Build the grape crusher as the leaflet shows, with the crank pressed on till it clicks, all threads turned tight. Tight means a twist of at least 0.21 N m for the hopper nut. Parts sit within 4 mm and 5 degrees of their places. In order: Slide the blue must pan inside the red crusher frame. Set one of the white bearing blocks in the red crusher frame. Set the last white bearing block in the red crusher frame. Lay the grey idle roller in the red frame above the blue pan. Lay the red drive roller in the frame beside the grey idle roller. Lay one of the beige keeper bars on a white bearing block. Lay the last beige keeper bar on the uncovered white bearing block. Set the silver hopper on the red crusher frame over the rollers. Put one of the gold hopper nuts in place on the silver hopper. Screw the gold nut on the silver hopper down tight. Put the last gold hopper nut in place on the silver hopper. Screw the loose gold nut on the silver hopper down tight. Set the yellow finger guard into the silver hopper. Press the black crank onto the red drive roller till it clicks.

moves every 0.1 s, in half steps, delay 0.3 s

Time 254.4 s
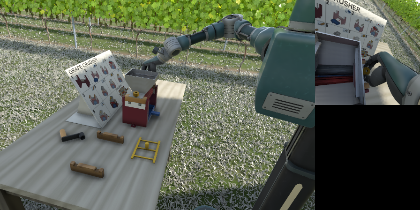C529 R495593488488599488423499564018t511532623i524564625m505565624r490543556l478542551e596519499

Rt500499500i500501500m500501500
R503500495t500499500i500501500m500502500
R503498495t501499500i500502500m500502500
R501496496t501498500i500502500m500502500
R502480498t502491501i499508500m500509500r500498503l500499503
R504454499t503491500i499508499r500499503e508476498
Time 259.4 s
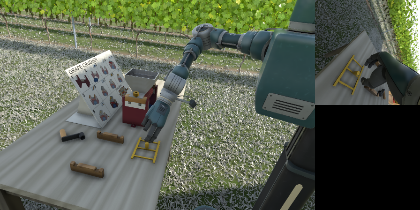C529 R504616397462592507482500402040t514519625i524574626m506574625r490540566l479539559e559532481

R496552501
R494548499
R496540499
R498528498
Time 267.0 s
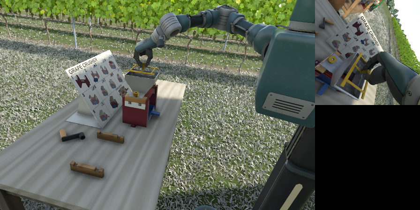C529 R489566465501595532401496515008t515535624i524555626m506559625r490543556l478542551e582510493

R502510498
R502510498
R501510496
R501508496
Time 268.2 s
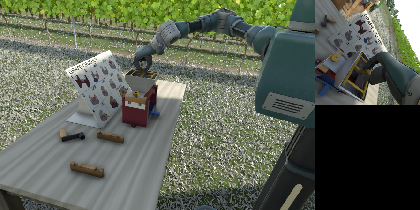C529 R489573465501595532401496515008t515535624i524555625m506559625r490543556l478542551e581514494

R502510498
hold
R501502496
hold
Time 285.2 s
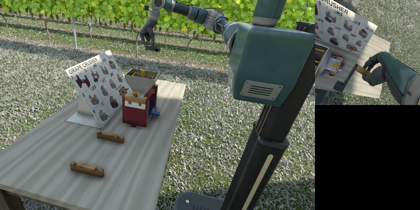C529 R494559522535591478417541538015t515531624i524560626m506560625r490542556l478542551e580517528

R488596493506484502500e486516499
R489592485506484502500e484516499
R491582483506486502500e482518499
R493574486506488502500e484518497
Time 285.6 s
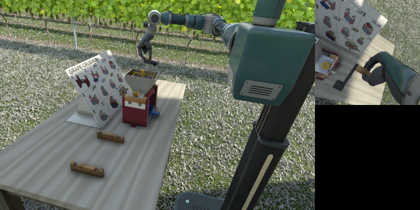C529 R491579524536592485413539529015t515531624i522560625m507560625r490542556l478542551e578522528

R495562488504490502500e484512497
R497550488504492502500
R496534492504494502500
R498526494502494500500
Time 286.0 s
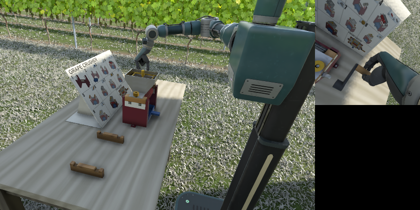C529 R489597522537593493410537522014t515531624i522560625m507560625r490542556l478542551e574525527

R500512496
hold
hold
hold
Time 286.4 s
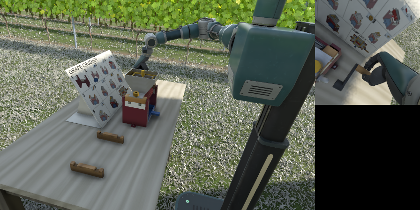C529 R488605521537593496409537518014t515531624i522560625m507560625r490542556l478542551e572527527

Rt503531488i498483493m499488495
hold
hold
R498496492498500500500
R499494488
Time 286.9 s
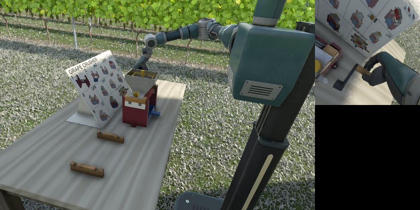C529 R488605521537593496409537518015t515531624i522560625m506560625r490542556l478542551e572527527

R497494488496500498500
R497494488496500496500
hold
hold
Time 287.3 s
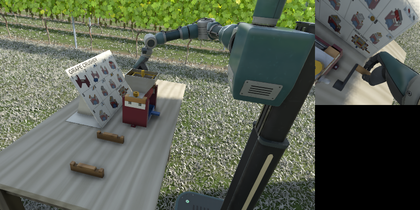C529 R488604519537593494409538517015t515531625i522560625m506560625r490542556l478542551e572527527

hold
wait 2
R500498496
R500498492
R501498490
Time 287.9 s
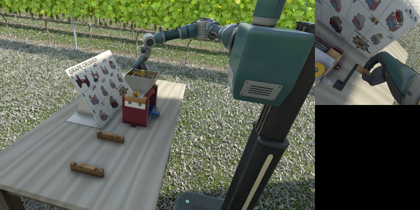C529 R487604519538592493410539517015t515531625i522560625m506560625r490542556l478542551e571527526

R501498488
R499498488
R499498490
R499498490t502531487
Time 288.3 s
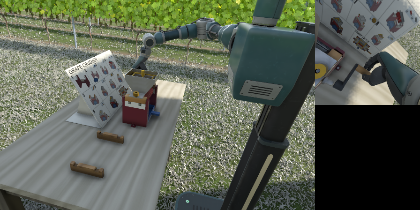C529 R487604517538592493410539517015t515531625i522560625m506560625r490542556l478542551e570526526

R501498490
R501496488
R501496488
R501498488
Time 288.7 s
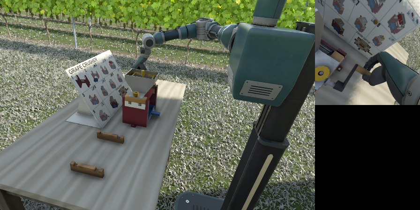C529 R487604515538592493410539517014t514531625i522560625m506560625r490542556l478542551e570527526

R501498488
R501498486
R501498486
R501498488
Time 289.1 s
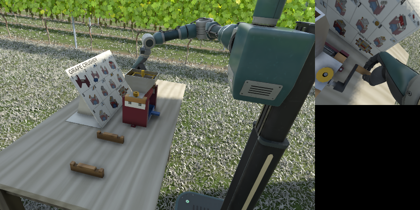C529 R486604513538592494410539517014t514531625i522560625m506560625r490542556l478542551e569526526

R501498490
R499498488
R499498488
hold
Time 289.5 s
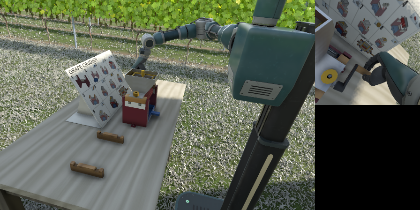C529 R486604512538592493410539517014t514531625i522560625m506560625r490542556l478542551e569526526

R502498492t505530487i499484493m499487494
hold
hold
R502498494500500498500
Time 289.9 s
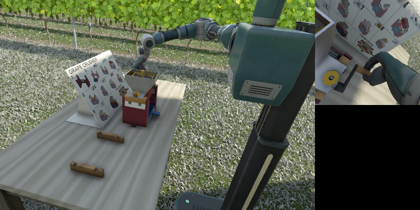C529 R486604511538592494410539517014t513531624i523560625m506560625r490542556l478542551e568526526

R500498492
R501498488
R501498484
R499498482t506531488
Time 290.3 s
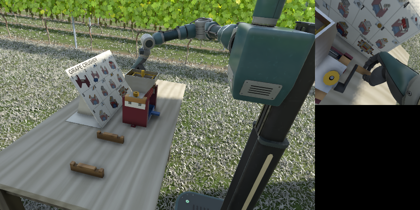C529 R486604511539592494410539518014t513531624i524559625m506560625r490542556l478542551e568526526

R499498482
hold
Rt508531487
hold
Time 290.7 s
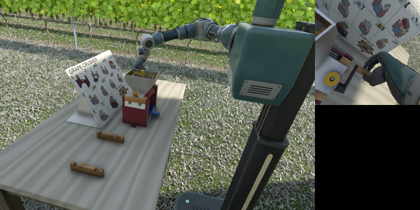C529 R486604510539592494410539518014t512531624i524559625m505560625r490542556l478542551e568526526

hold
R501496480t510538481i497481491m500483491
R500496474t510540480i496480491m500482491
R500498472t508540480i496481492m499481490
R500498470
R500498474
Rt506521488i497488495m503488494
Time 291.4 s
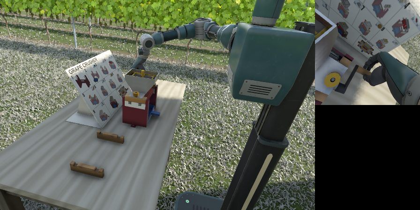C529 R485604509539592494410539518013t510532624i522559625m505560625r490542556l478542551e567526526

Rt505513492m502493497
Rt501479511i501507504m502512508r500498510l501497508
Rt501483511i502504504m502509508
Rt501484510i502502503m502507507
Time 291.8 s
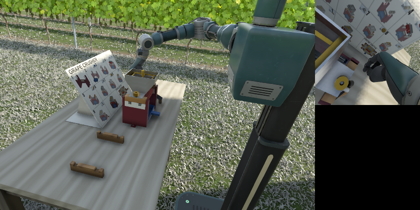C529 R485604505539592494410540517000t514559614i521549622m504543618r490542556l478542551e566527525

Rt499485507i500498500m502506504l500500502
Rt500495503i498492497m501500500r500500498l500501498
Rt498488504i499497499m500503501r500500497l501500497
R510494497500502502500t497486504i500499500m500505502l501500498
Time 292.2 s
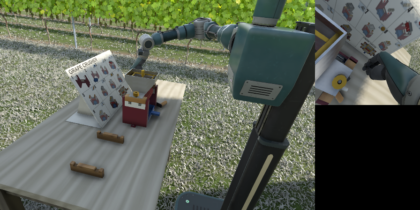C529 R485604506539592493410540517000t516558618i525554626m505547623r490540566l479539559e566527525

R526482496498508508500t497476505i501507502m500514503r499500500l500500501
R545470493495516516500t497466506i502518503m501525504r500500502l500500502
R559464491493520520500t497462505i501520502m500528504r500500502
R567470490493522522500t498476502i500514500m500518501r500500502l500500502
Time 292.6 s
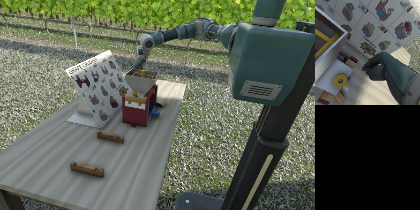C529 R487602506537593492409538519000t516556617i526553626m505547621r490540563l479539557e570526526

R569480490493524524500i498507498
R571492488493524524500
R571502486495524524500t501500501i498502499
R569520488497522522500m501500500
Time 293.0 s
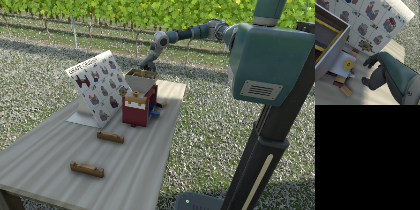C529 R500597504519596482409524532040t514519623i526573627m505575625r490540566l479539559e592527529

R565548490499520520500
R555568489499518518500t501501501i499499499m501499500
R545570491499516516500m500499500
R535562492499512514500
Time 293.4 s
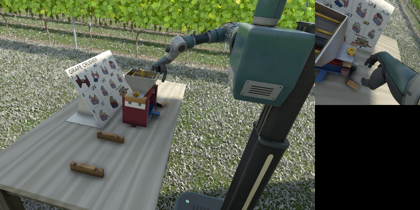C529 R513601502500597478412510547041t514519624i524575626m506575625r490540566l479539560e612529526

R528552494499510510500
R522542495500508508500
R516530495502506506500
R510520497
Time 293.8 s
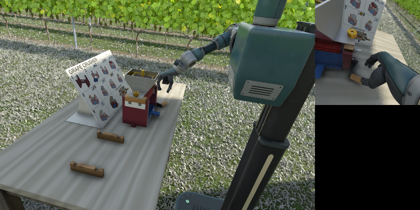C529 R521615500488597477416502555040t515520624i523574625m506574625r490540566l479539560e616529525

hold
R502502498500500500500
hold
hold
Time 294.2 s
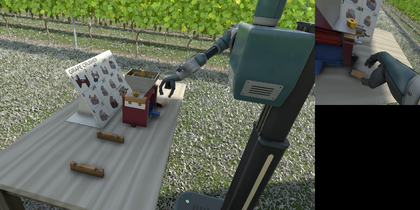C529 R523619500484596478418500557040t515520624i523574625m506574625r490540566l479539560e616529525

R500498498
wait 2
R498518492
R495538488500498500500
R495548486
R497546488
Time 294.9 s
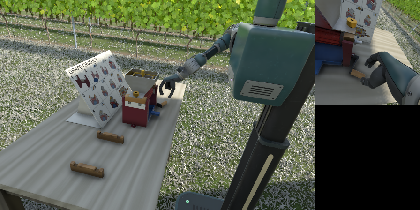C529 R523621499484596477418500557040t515520624i523574625m506574625r490540566l479539560e615529525

R499538490
R498528494
R500514496
hold
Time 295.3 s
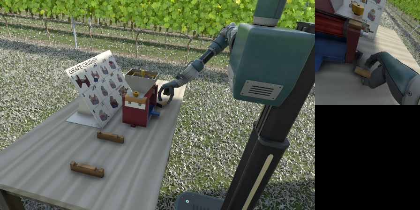C529 R522630497485596477417500556040t515520624i523574625m506574625r490540566l479539560e605531527

hold
Rm500501501
R502502498500500500500t500503500i500497500m500498501
Rt500508500i500492500m500492500
Rt500512500i500488500m500488500
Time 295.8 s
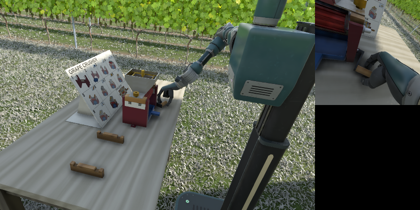C529 R522632497485596477417500556039t515520624i523574625m506574625r490540566l479539560e603532528

Rt500512500i500488500m500488500
Rt500503500i500499500m500498500
Rt501507497i499498498m499499498r500500499l500500499
Rt502519492i498492496m499494496r500500497l500500497
